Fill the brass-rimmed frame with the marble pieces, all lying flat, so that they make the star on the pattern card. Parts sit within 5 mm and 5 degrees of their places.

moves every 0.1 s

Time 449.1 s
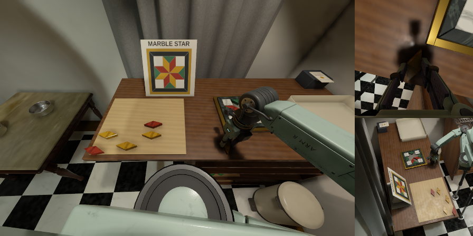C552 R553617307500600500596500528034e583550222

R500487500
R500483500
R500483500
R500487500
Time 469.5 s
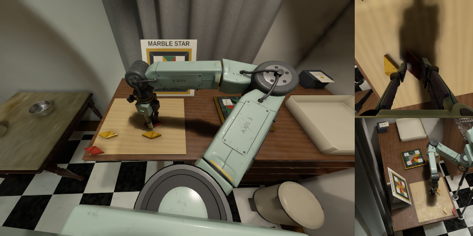C552 R468613333500600500529500596034e556548312

R500485500
R500489500
R500493500
hold
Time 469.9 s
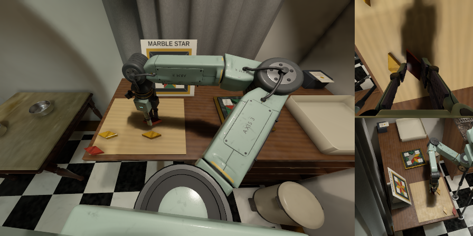C552 R468608333500600500529500596034e556546311

R500499500
hold
hold
R507490502500497500500
R515482504500494500500
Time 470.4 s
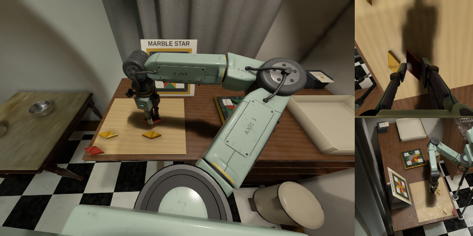C552 R470605333500600500526500597034e557545311

R529482507500491500500
R541489511500489500500
R549494513500487500500
R551498513500487499500
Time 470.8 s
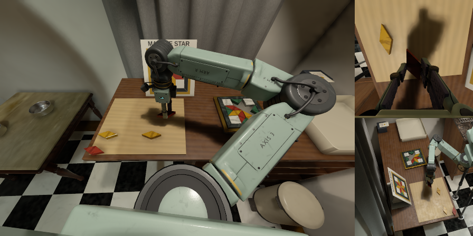C552 R488601338499600500509500600034e568549300

R552499514500487499500
R551500514500487499500
R551500514500487499500e518507472
R552500514500486499500e515498470
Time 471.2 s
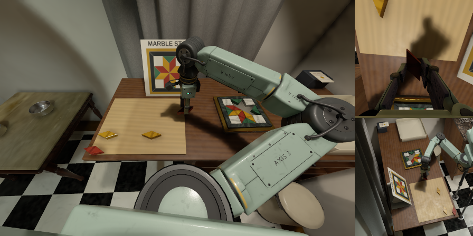C552 R511601344499600500489500599034e578555288

R552500514500486499500e513500473
R552500514500487499500e510497475
R552500514500487500500e507494477
R552500514500486500500e507500481
